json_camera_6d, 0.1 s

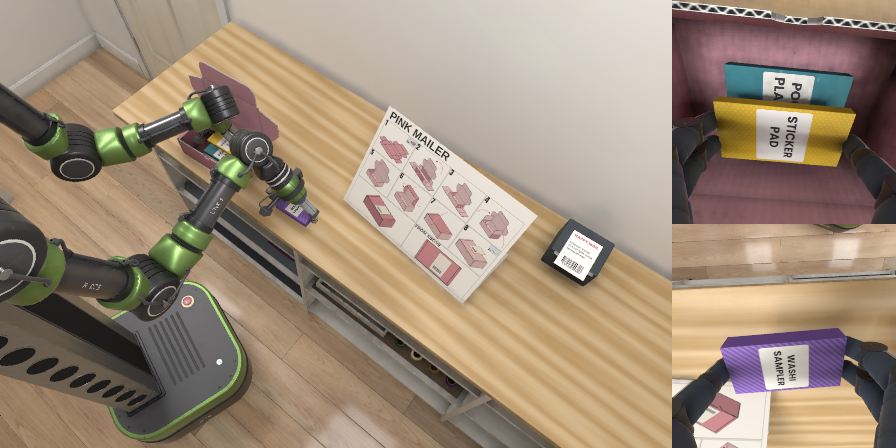R -97 -40 1142, 9 36 93, -81 -52 28, 90, tips 0 -52 145, 12 54 146, -12 54 147. L -310 -240 1333, 9 35 93, -82 -50 27, 105, tips 0 60 146, 12 -62 147, -12 -62 147. Base. Camera 1117, 0 -47 -88
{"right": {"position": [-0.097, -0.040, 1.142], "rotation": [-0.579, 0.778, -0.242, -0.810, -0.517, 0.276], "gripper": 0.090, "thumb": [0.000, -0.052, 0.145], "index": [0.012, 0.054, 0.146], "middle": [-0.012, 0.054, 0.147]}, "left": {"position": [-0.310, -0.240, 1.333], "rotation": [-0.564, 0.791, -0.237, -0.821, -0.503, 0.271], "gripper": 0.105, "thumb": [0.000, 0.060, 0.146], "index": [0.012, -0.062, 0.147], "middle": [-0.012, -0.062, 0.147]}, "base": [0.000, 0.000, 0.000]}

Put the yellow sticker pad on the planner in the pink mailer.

{"right": {"position": [-0.097, -0.040, 1.142], "rotation": [-0.579, 0.779, -0.242, -0.810, -0.517, 0.276], "gripper": 0.075, "thumb": [0.000, -0.036, 0.145], "index": [0.012, 0.041, 0.146], "middle": [-0.012, 0.040, 0.148]}, "left": {"position": [-0.311, -0.231, 1.349], "rotation": [-0.558, 0.793, -0.243, -0.825, -0.500, 0.265], "gripper": 0.090, "thumb": [0.000, 0.045, 0.147], "index": [0.012, -0.051, 0.149], "middle": [-0.012, -0.047, 0.149]}, "base": [0.000, 0.000, 0.000]}
